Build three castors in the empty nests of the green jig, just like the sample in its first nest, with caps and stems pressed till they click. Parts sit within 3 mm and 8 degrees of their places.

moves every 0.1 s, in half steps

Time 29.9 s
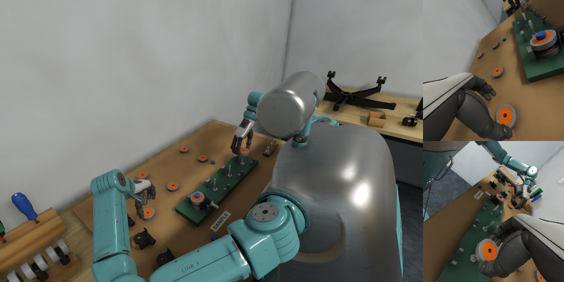C532 R529631441500600500426500433044t515515624i522575626m504573625e601611494 L439644377500600500486500401067t515494625i522412625m504412626e461613291

hold
hold
Rt502512499
hold
R499502499 L500500500
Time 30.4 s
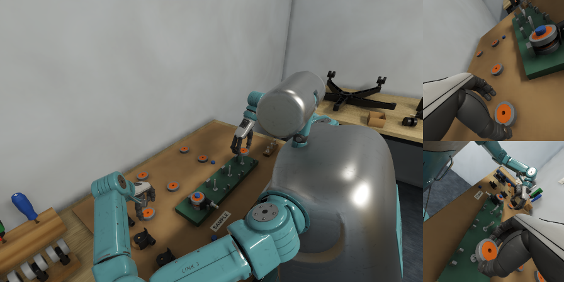C532 R529631441500600500426500433043t516516625i522575626m504573625e601611494 L438645377500600499486499401067t515494625i522412625m504412626e461613291

R497504497
R497506497
R499508499
R500512500
R501512501
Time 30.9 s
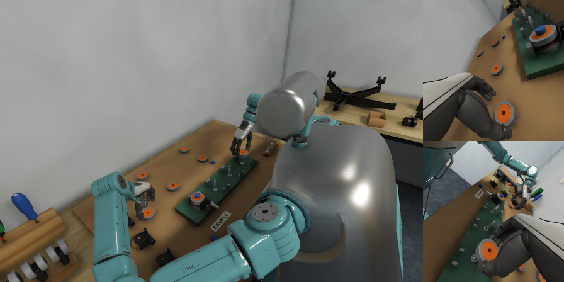C532 R529633441500600500426500433043t516516625i522575626m504573625e601612494 L438645377500600499486499401067t515494625i522412625m504412626e461613291

R500512500t500511498i499492499m501496499
R500508500
hold
hold
R500516500
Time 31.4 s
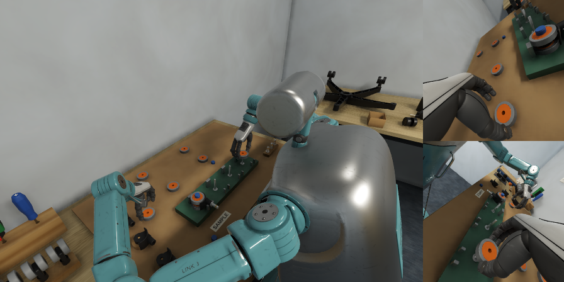C532 R529635441500600500426500433044t515515624i521574626m504573625e601613493 L438645377500600499486499401067t515494625i522412625m504412626e461613291

R500530500
R501538499
R500536500
R500532500
R500524500
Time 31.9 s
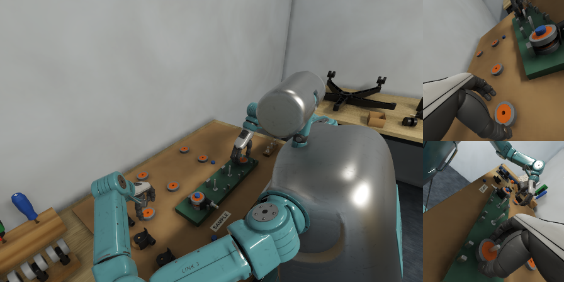C532 R529644441500600500426500433044t515515624i521574626m504573625e604616493 L438645377500600499486499401067t515494625i522412625m504412626e461613291

R500512500
hold
hold
R500500500t500509499i500495499m500497499 L500514500501500499500t501499500i499504501m500503500
R500502500t500503500i500498500m500499500 L503528500t501497500i499506501m500505500
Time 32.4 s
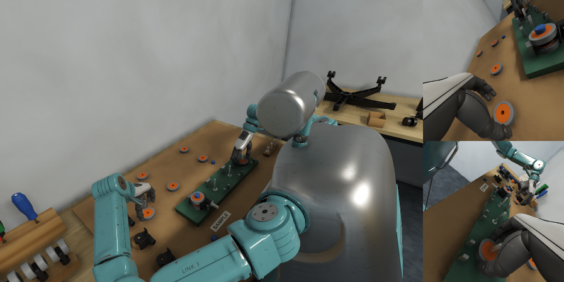C532 R529645441500600500426500433044t515515624i521575626m504573625e605617493 L438647377500600500486500401065t515494625i521414626m504413626e462613291

Rt500499500i500501500m500501500 L503528500i500505500m500505500
Rt500499500i500501500 L500520500t500497500m500505500
Rt500498500i500502500m500502500 Lt500497500i500503500m500505500
Rt500498500i500503500m500503500 Lt500497500i500505500m500505500
Rt500495500i500507500m500507500 Lt500496500i500505500m500505500
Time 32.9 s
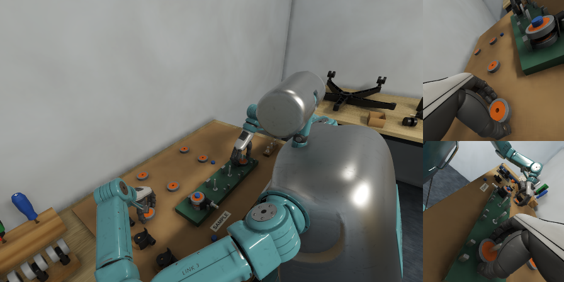C532 R529645441500600500426500433050t515512624i521578626m504576626e605617493 L438650377500600500486500401053t515490625i521421626m504421626e462615290

R500496500t500490500i500511500m500512500 Li500505500m500506500
R500478500t500493500m500511500 Lt500496500i500505500m500506500
R494460503t500497500 Lt500496500i500505500m500506500
R468454516500504500500 Lt500500499i500506500m500501500
R439456532500510500500e445484502 L501498501t500499499i500501499m500501499
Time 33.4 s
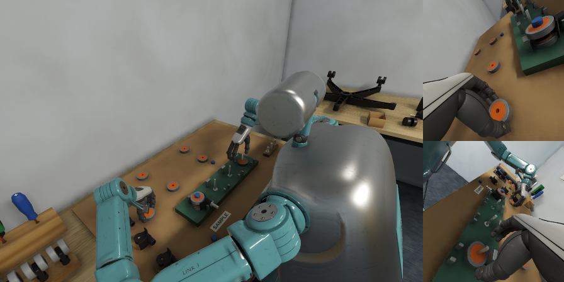C532 R524637443500600500424500435068t515505624i521588626m504588626e601615493 L438650377500600500486500401046t515488624i521427626m504427626e462615290

R418468543500512500500e434486499 L504480502500502500500t500494499i500503499m500502499
R408482547501514501500 L513456505500504500500t500489499i500504499m500504499
R402492550501514501500 L535442514500504500500t501488499i500506499
R402496550501514501500 L558438525500506500500
R402498550501512501500 L575446531500508500500t501488499i499507499m500505499e491480517
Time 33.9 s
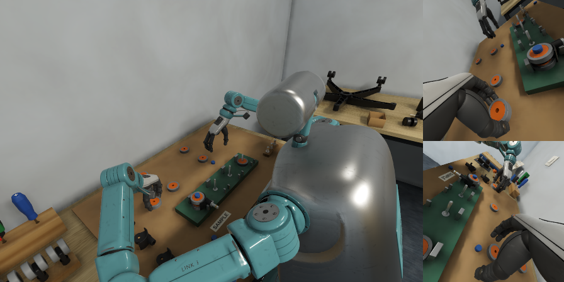C532 R500633455500600500417500444068t515505624i521588626m504588626e582613491 L447638381500600500482500402044t515486624i521427625m504427625e461612292

R402502553503512500500 L585456536501508499500
R402508553501514501500 L589468537501506499500
R400512551501514501500 L590476539500506500500
R402516550501514501500 L593482539500508500500
R403520549501514501500 L593486539500508497500
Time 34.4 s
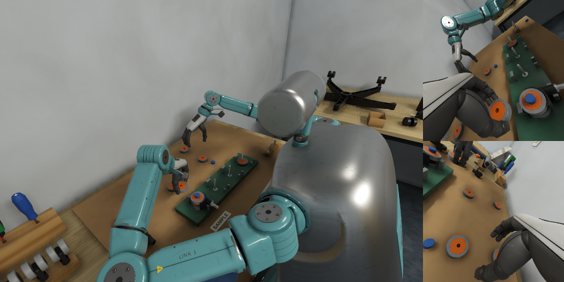C532 R474636469501600499411501454068t515505624i521588626m504588626e563611484 L471631391500600500476500403043t515486624i521427625m504428626e458609301

R408528547503514503500 L593490539500508497500
R418534543503512503500 L593494539500506500500e488492560
R442540532503510503500 L589498537500506500500e490492563
R465540518503508500500 L582502533501506499500e495496565
R483526511 L565506527501506499500e497500552
